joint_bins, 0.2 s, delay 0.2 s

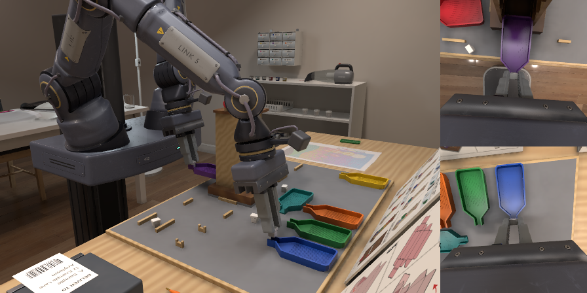R joints 4 51 6 81 -40 39 28, 612 -206 51, 25 -1 -97, -3 -100 0, 16. L joints -69 46 -20 126 -31 19 80, 298 -37 70, 26 -1 -96, -3 -100 0, 16. Torso joints 535. Base. Camera 853 -721 354, -54 80 -28, 83 56 -1

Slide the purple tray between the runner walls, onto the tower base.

128 128 128 128 128 128 128 0 142 131 130 116 128 132 116 1 128 128 128 128
